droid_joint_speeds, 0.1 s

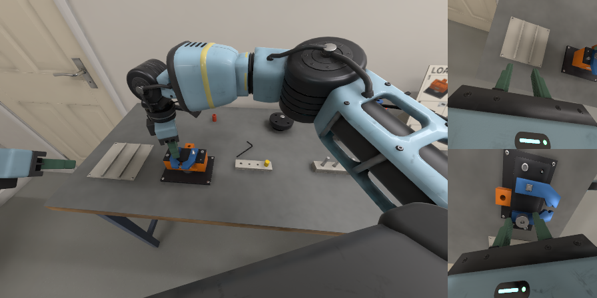R joints 131 -2 -104 67 -71 82 150, 540 55 104, -1 1 -100, -100 -9 1, 42. L joints 144 76 -109 129 -104 64 42, 498 313 160, 57 -15 -81, -26 -97 -1, 38. Torso joints 401. Base. Head -14 47. Camera 193 -19 446, 66 -16 -73, -24 -97 0

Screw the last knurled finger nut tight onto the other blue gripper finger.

[0.13, 0.19, 0.08, 0.19, 0.04, 0.11, -0.16, 0.62, 0.00, -0.01, 0.00, 0.00, 0.00, 0.00, 0.00, 0.65, 0.000, 0.000, 0.000, 0.00, 0.00, 0.00]
